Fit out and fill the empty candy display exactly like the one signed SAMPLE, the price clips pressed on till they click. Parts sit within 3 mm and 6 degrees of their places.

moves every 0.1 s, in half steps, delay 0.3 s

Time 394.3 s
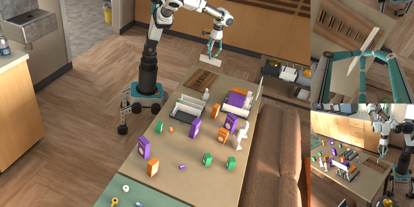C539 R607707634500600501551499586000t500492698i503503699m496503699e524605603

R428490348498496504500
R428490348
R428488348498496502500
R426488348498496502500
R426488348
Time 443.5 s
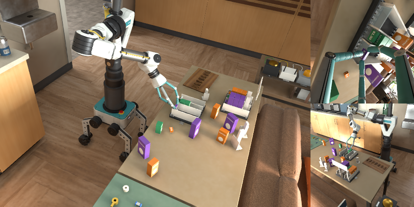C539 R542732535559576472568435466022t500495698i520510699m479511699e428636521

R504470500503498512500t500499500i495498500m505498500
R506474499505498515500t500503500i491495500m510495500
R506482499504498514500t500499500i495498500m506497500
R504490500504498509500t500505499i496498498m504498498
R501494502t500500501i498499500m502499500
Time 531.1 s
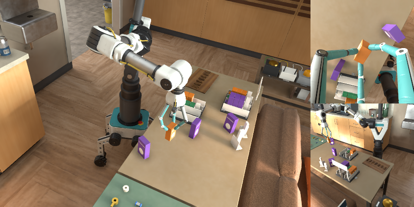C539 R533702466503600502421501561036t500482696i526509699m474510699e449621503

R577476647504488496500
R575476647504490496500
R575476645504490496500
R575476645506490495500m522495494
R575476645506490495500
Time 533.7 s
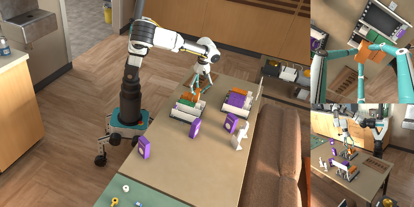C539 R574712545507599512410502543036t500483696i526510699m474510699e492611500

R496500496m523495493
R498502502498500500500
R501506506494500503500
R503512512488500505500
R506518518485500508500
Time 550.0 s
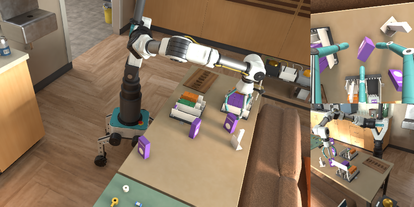C539 R620716507501600500413500452077t500455700i539523700m461522700e531626503

R498534502500498500500
R498534502
R498522502
hold
hold
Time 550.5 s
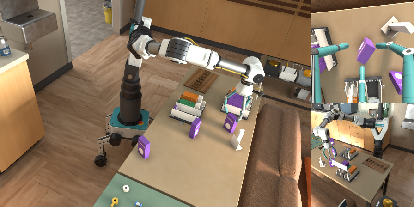C539 R620720507501600500413500451077t500455700i539523700m461522700e531629502

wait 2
Rt500503500i498498500m503499500
Rt500508500i493495500m508496500
Rt500512500i490494500m511494500
Rt500512500i489494500m511494500
Rt500512500i500501499m500500499
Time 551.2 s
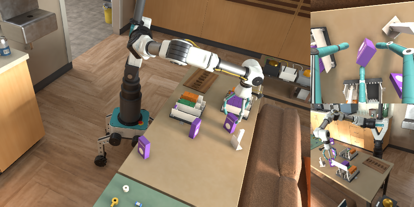C539 R620722507501600500413501451074t500457700i538522700m463522700e531629502

R498498502t500501500i496499499m504499499
Rt500504498i488495497m512494497
Rt500509496i478489495m522489495
Rt500516495i472486492m528486492
hold
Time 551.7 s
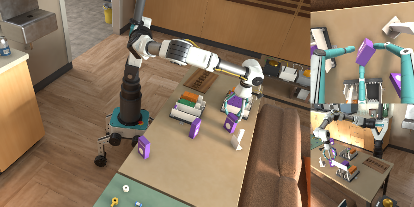C539 R620722507501600500413500451058t500471700i534518700m466518700e531629502

hold
Rt500503499m527493493
R496494502
R498482502498502498500
R496462502498506500500
R492428505498514500500
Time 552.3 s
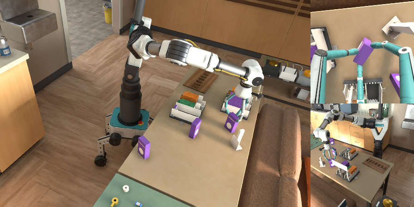C539 R620722507501600500413501451044t500483695i533511699m468510699e531629502

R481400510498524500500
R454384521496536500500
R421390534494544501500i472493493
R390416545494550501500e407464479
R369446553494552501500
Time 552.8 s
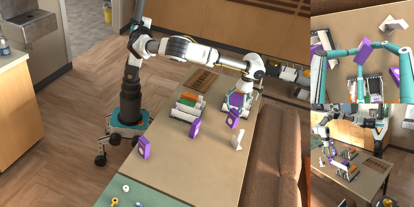C539 R618710507501600499408500460044t500483695i533511699m468510699e528624503

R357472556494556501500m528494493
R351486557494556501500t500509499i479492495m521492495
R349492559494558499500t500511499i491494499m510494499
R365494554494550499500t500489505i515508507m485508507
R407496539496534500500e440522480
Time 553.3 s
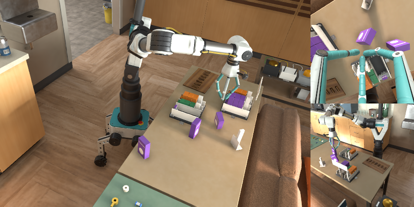C539 R594699516500600494400500494003t500488694i505504692m495503692e508618498

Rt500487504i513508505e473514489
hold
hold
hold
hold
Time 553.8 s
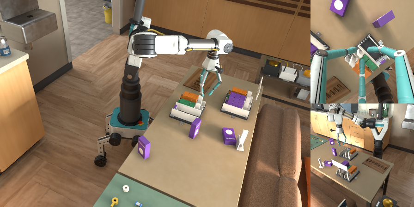C539 R577698522500600491401501516032t500477699i519511699m481511699e495620495

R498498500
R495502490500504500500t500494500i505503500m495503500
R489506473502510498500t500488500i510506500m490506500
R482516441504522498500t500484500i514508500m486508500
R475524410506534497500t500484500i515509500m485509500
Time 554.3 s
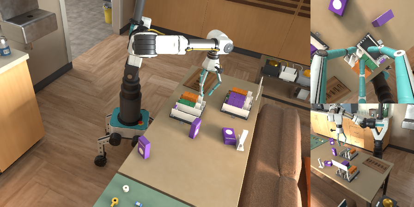C539 R577698522499600492401500517035t500476700i521512700m479512699e495620495

R468534383508546497500
R465542369510554497500
R465556373510554497500
R469564389508550499500
R478564424504536500500
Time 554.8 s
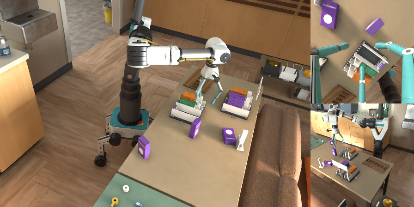C539 R573703505500600496408501538077t500455700i539523700m461523699e486634488

R486554455500522502500
R492534481
hold
hold
hold
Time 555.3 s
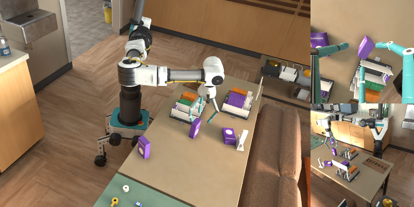C539 R569715490500600500419500559078t500455700i539523700m461523699e480648485

hold
R496510504500498498500
R497524506
R495532507
R496534504498498498500
R498524502
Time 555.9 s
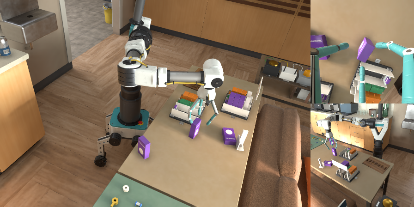C539 R569717490500600500419500559078t500455700i539523700m461523699e479648485

hold
hold
hold
hold
hold
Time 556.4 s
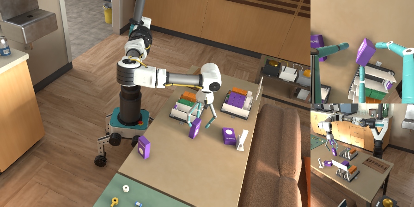C539 R569722490501600499419501558078t500455700i539523700m461523699e479648485

Rt500506500i495497500m505497500
Rt500511500i490494500m510494500
Rt500512500i489494500m510494500
Rt500512500i489494500m504497500
Rt500512500i500501499m499502500
Rt500502499i492497498m508497499
